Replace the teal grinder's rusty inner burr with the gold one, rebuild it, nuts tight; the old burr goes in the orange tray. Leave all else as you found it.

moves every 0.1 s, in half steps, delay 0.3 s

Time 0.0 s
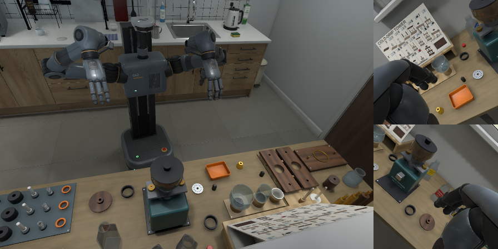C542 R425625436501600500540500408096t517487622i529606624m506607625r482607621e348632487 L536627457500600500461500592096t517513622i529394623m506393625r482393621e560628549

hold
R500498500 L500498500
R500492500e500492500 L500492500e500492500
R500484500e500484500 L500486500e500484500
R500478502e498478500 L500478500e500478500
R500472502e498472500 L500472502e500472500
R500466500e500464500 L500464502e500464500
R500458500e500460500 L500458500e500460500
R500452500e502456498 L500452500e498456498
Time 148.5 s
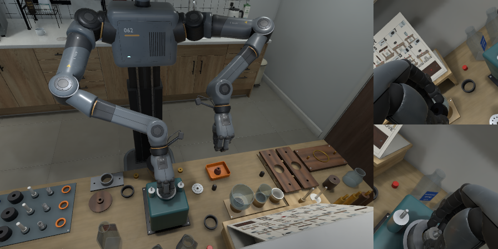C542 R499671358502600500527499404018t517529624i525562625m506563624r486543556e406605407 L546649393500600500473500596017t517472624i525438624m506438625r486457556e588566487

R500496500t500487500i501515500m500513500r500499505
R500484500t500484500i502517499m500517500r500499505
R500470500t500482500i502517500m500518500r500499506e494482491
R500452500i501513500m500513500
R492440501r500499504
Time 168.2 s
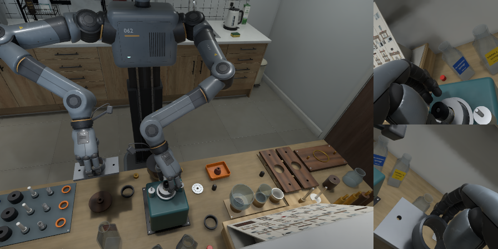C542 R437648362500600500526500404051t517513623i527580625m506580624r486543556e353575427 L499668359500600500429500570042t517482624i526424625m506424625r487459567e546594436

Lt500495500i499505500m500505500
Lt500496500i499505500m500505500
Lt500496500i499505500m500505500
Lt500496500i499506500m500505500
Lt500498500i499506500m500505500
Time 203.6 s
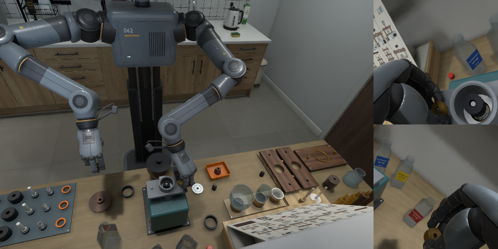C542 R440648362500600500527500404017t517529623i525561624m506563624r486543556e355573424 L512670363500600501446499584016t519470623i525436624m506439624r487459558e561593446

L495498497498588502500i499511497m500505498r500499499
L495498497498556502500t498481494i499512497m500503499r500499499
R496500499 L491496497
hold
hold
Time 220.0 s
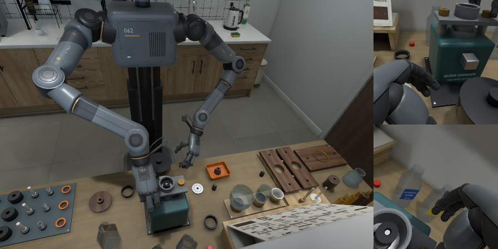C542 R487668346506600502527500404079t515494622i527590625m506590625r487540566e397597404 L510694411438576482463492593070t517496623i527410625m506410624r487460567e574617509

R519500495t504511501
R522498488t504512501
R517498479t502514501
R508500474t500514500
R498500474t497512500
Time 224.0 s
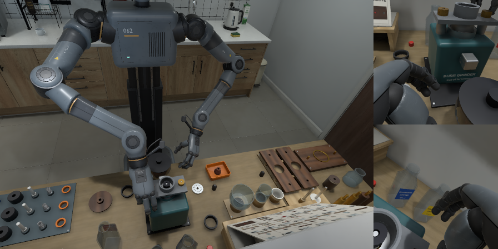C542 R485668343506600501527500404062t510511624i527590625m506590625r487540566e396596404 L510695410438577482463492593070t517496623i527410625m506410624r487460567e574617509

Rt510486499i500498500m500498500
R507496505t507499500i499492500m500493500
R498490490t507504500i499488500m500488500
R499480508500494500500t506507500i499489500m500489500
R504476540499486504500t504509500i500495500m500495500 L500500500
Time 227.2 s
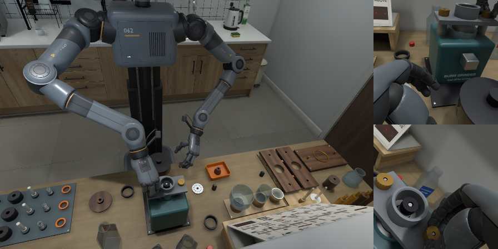C542 R485668354500600499549500413016t517529623i525563625m506561624r487540564e391593405 L511694411438576482463492593070t517496623i527410625m506410624r487460567e574617509

R500498500500502500500r500500497
R500498500500532500500
R500500500500568500500
R500498500500588500500m500493497r500501498e555534499
R500498500498592500500t505518495i499490497m500492496
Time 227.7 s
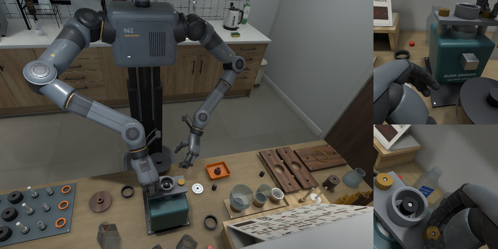C542 R485668354500600500546500411016t517529624i525563625m506561624r487540559e392595405 L511695411438576482463492593070t517496623i527410625m506410624r487460567e574617509

R500498500498592500500t506520494i499489497m500491496r500501499
R502498502500590500500t508521493i499488496r500502499e584526507
R502498502500562500500
R506498499498526500500t510520494i499487496m500498499
hold
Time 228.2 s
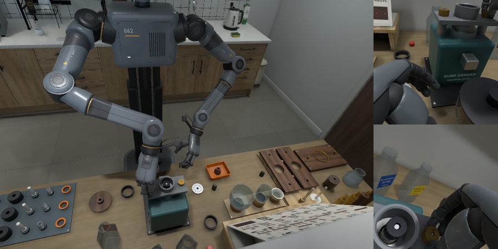C542 R484669354500600500467500406014t511530623i525563625m506558623r487542557e409604406 L510694411438576482463492593070t517496623i527410625m506410624r487460567e574617509

Rt512519494
Rt510516495i499488496
R508496497t504507499i500495499m500499500
Rt499500500i500501500m500501500
R508496497t500499500m500501500
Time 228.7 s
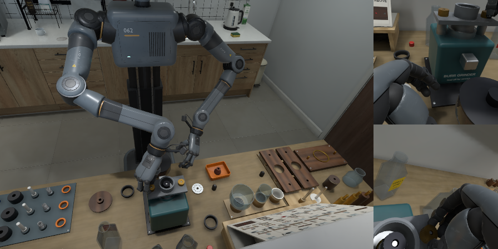C542 R484669355500600499449499414012t512532623i525563625m506556622r486543556e412605407 L510694411438577482463492593070t517496623i527410625m506410624r487460567e574617509

Rt501499500i500502500m500502500
Rt501498500i500502500m500502500
Rt501496500i500504500m500505500
Rt504490500i501508500m500513501r500499505
Rt505486500i501512499m500521500r500497506
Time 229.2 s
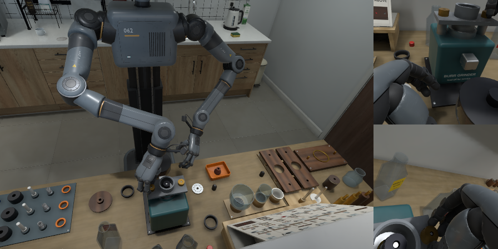C542 R485668355500600499448499414017t510529623i525566625m506559623r486543556e413604407 L511694411438576482463492593070t517496623i527410625m506410624r487460567e574617509

R500488500t504484500i501515499m500522500r500498507
R498474500t502483500i502517499m500518500r500499506
R496458501t501489500i501512500m500510501
R489446506t501494500
R463456522r500500501e452484493
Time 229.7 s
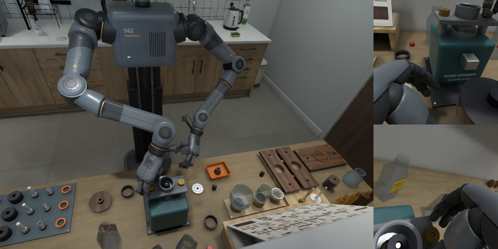C542 R485666355500600499449500414053t516512623i527581625m506583623r487541563e412603406 L511695411438576482463492592070t517496623i527410625m506410624r487460567e574617509

R429478540
R409498553501496496500
R410508559501490492500
R432518557499484484500
R460526553499480478500e405496541
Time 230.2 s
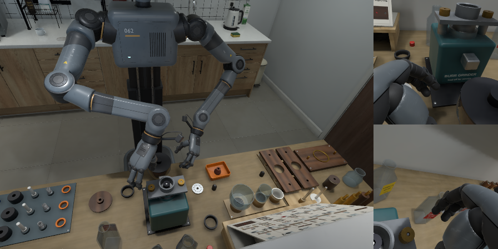C542 R475657360501600499450500414070t517504623i528590625m506590624r487541566e396601407 L511695411438576482463492593070t517496623i527410625m506410624r487460567e574617509

R481530546498476474500
R490530540500476474500
R490532538500476474500
R492530538498476472500
R492530538498474472500
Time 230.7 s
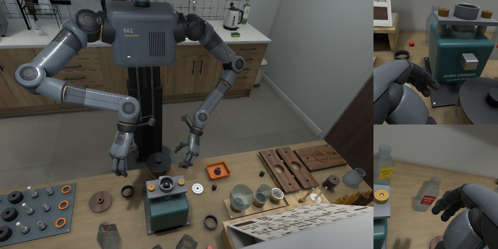C542 R462663374519598499466506406070t517504623i528590625m506590624r487541566e371601418 L511694411438576482463492593070t517496623i527410625m506410624r487460567e574617509

R491530536498474472500
R491530536498476472500
R493530535498476472500
R493532535498476472500
R493538535498476472500
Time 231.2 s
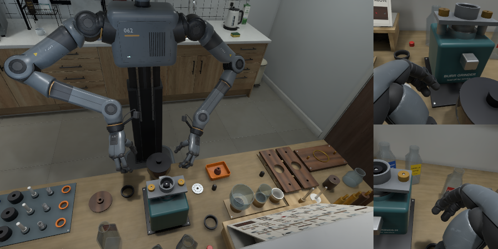C542 R461670385543590505492510401070t517504623i528590625m506590624r487541566e357600430 L511694411438576482463492593070t517496623i527410625m506410624r487460567e574617509

R499558531499480478500e493540546
R506582523499486484500e513564544
R508582515500492490500e522568539
R507566507
R506536501
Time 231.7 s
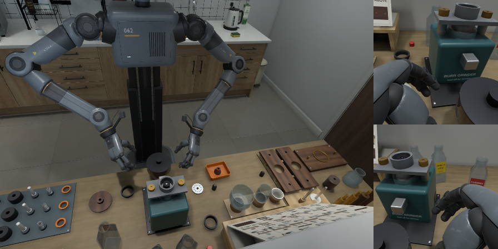C542 R460682394560579515514507401070t517504623i528590625m506590624r487541566e353609443 L510694411438576482463492593070t517496623i527410625m506410624r487460567e574617509

R502512500
hold
R500500500
L498502500
R519514503 L483514495
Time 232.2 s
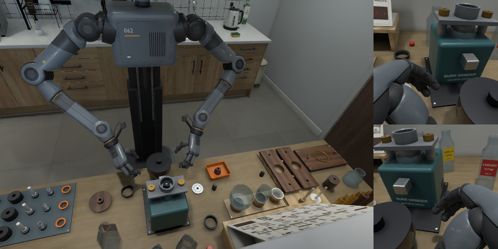C542 R462694396562577516517507402070t517504623i528590625m506590624r487541566e356616447 L511694411438576482463492593070t517496623i527410625m506410624r487460567e574617509

R538528508500502500500 L464530490
R548530511 L455532487
R546524511 L456522489e475528480
R540512510 L462512490
R530504509 L470506493
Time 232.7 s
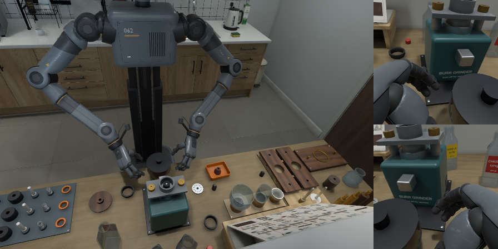C542 R468699397562577516516507402070t517504623i528590625m506590624r487541566e362622448 L504699409438576482463492593070t517496623i527410625m506410624r487460567e569623507

R515502506 L483502497
R507500503 L492500499500502500500
Rt502501501i500499500 Li500502500
Rt503502501i500498500 Lt502499501
R506498501 L494498501t503499501i500503500
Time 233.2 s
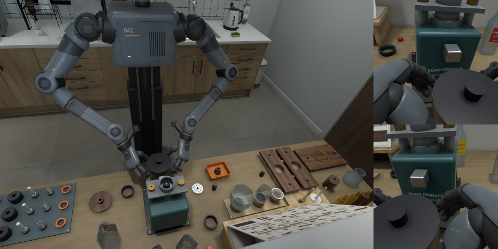C542 R474701399562577515516507402072t515502623i528591625m506590624r487541566e366626447 L499701407439577482463492593071t515497623i528408625m506410624r487460567e567626504

R504478501e493484481 L494478501
R505450503t504503500e483468470 L494450501i500503500
R506422501t504504501i500497501 L494424499t502497500m500502500
R506404501 L494406499t502493500i500504500m500504500r500500498e544448485
R506396501t505504501 L494396499r500500497e544442481
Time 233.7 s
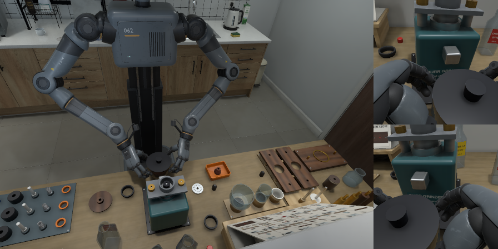C542 R474696399562577515516507401072t515502623i528591624m506590624r487541566e364622444 L499697407439577482463492593072t515498624i528409624m506410624r487460567e569623503

R506394499t504502500i500499500 L493394497t502495501e540442482
R509396491t502507500i500496500m500496500r500500499 L498396486r500500497e535442476
R513398478i500496500r500500498 L502398475r500500497e529440467
R516404461t501506501m500497500r500500497 L506404459t502498500m500499500e524442460
R520412448t502504501 L508412446t502499500i500504501r500499498e517446455
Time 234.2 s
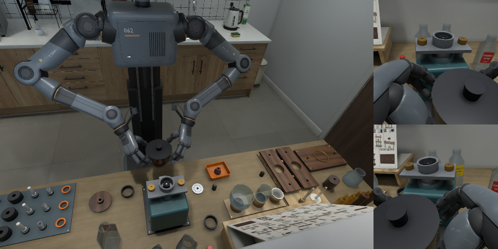C542 R475670397562577515516507401071t515503623i528592625m506589624r487541566e357607435 L499671405439577482463492593069t515496624i528408624m506414624r487460563e580608498

R523420438t503504501r500500498 L510418436t503500500m500498500r500499499e513448451
R524426431r500500497 L513424429i500503501r500499501e508452450
R528440423 L516440421r500500502e502462447
R531458414500498500500r500500497 L518458412t502498500i500504500e493474444
R532478410r500501498 L520478406t502495500i499505500m500501500r500500499e487484441
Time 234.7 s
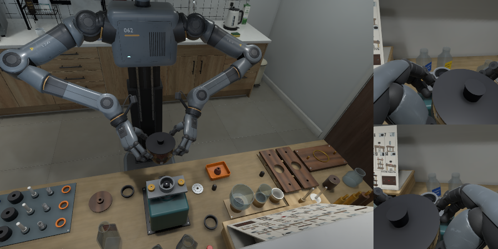C542 R479648382562577515515507401069t514503624i528592624m506586624r487541562e360592423 L503649391439577482463492593070t515497624i528408625m506412624r487459561e585594486

R532494408 L520492406m500502500e480494440
R526502423 L516500421t503496501m500501500r500499498e480500451
R521498442 L511500440t503498501i500504501e484500462
R514498472 L503498467m500499500e490500477
R509496494 L496496490t502499500i500503500m500498500r500501501e494502489
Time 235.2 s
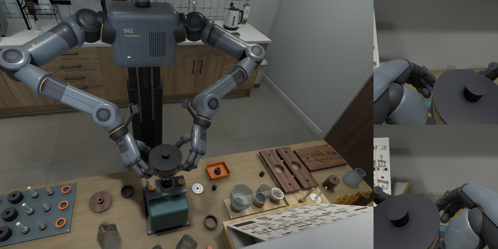C542 R486644359562577516516508402069t514503624i528592624m506586624r487542559e371587412 L510644367439577482463492593069t515496623i528408624m506413624r487459561e582590472

Lt502496500i499504500m500499500e497500496
Lt502494500i499505500m500501500
R505496503
R505498503500500500500t504505501r500501499 L492500499499500504500t503495501r500499499
R503498504500500502500 L492500501t503497501i499504501r500499498
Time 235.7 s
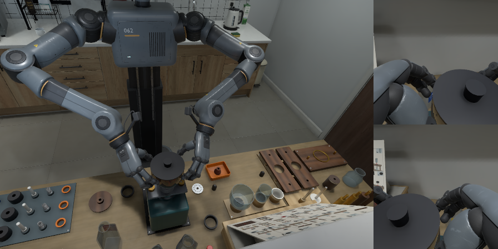C542 R487644355562577516516507402069t514503624i528592624m506586624r487542559e374587411 L511645363439577482463492593070t515497623i528408624m506412624r487459561e580589469

R503500506501498504500 L492502503499502504500t503498500m500499500r500500499
R505502507t504505500 L492506503499502504500t503499500i499503500r500500501
R505508505r500499501 L492512503t503496500i499505500
R505512505r500499502 L492512501t503496501i499504500
R505508503 L494508501t503497500i499503500
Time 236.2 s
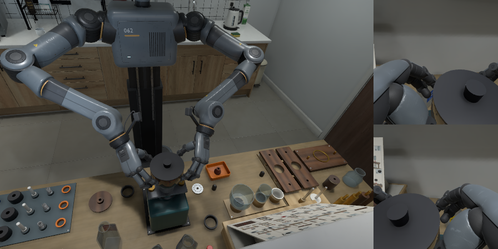C542 R486645355560579516516508402069t515504624i528592624m506586624r487543558e374586410 L511646363437575482463492593070t515497623i528408625m506412624r487459560e580591470

Lt502498500
Lt502499500m500499500r500501501
Rt504503501i499496501m500501500r500500499
Rt503501500i499497500m500502500 Lt502499501i500502501r500501502
R505502503t503500500i499498500r500500501 L492502501
R505508503t503504500i499496500m500499500 L492510501r500500502
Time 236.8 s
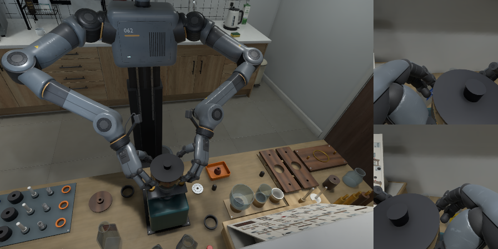C542 R486647355560579516516508402069t515504624i528592625m506586624r487542560e374588410 L511648363437575482463491593071t515497623i528408624m506411624r487459562e580593470

R505512503t503505501m500499500r500500501 L494514501t502496500i499504500m500501500
R505512503t503503501i499497501r500500499 L494514501t502493500i499505500m500502500r500500499
R505508503t503502501m500501500r500500499 L492508501
Rr500500501 L494502501
R507502503500500500500t503505500i499495500m500499500r500500501 Lt503495501r500500499
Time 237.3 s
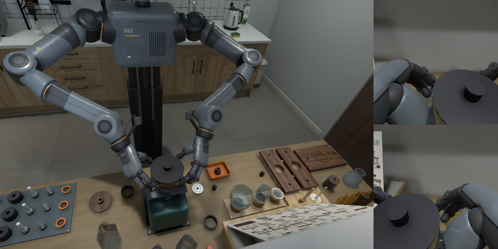C542 R486650355560579516516508402070t515503624i528592624m506587625r487542560e375590411 L511651363437575482463492593070t515497623i528408625m506412624r487459564e579595470

Lr500499498
R505502503i499496500m500499500 Lt502496501i499504501
R488498500t501502501i500499501 L511498504t501498500i500502500r500500499
R467492493t500499501i500500501m500501500 L532494511t500500499i500499500r500501501
R439480499t499497500i500502500m500503500 L551484530t499502500i500498500m500499500r500501502
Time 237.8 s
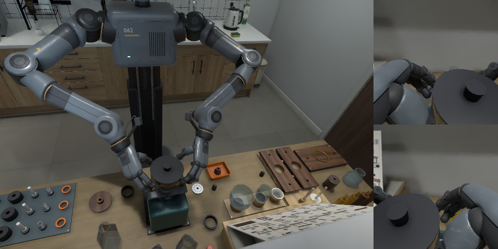C542 R486650355560579515516508402070t516503623i528592624m506586625r487542561e375590411 L511651363437575482463492593070t515497624i528408624m506413624r487459561e579595470

R421468514t500492500i501507500m500511500r500499503 L561470551t500508500i501493500m500491500r500501503e538444559
R412460530t500494499i500505499r500499504 L564460569t501508500i501494500m500489500r500500504
R411456538r500499504e431432553 L561454577i500497500m500492500
R422462535t501499500r500500503 L549462569r500500502
R441470524t501499500r500500502 L539472553r500500501
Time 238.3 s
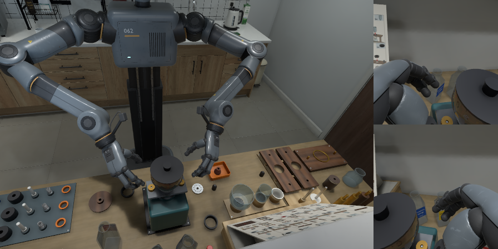C542 R470644357560579515516507401082t516498624i528597625m506595625r487541563e362581418 L524646373436575481463492593081t516502624i528403625m506406625r487460564e586584482

R465486512 L522484527r500500501
R488496502 L509496507
hold
hold
hold
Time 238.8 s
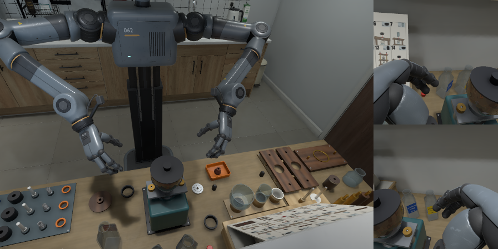C542 R457637363560579515516507402085t517496624i528597624m506597625r487540566e352571427 L532639385436575481463492593085t516504623i528403625m506403624r487460566e589573495

L500498502
hold
hold
hold
hold
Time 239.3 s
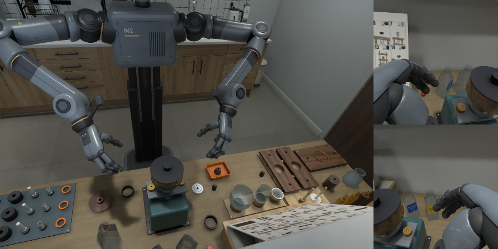C542 R457637363560579516516508402085t517496624i528597624m506597625r487540566e352571427 L533639385436575482464492593085t516504623i528403625m506403624r487460566e589573494

hold
hold
hold
hold
hold
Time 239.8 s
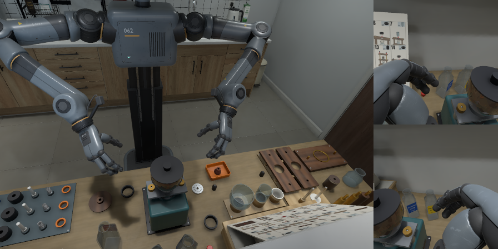C542 R457637363560579516516508402085t517496624i528597624m506597625r487540566e352571427 L533639385436575482464492593085t516504623i528403625m506403624r487460566e589573494

hold
hold
hold
hold
hold
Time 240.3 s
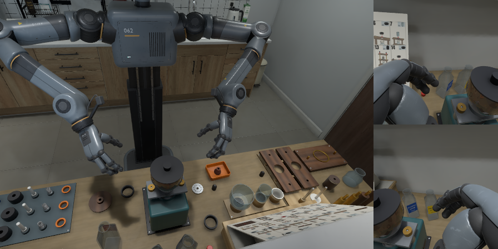C542 R457637362560579516516508402085t517496624i528597624m506597625r487540566e352571427 L533639385436575482464492593085t516504623i528403625m506403624r487460566e589573494

done
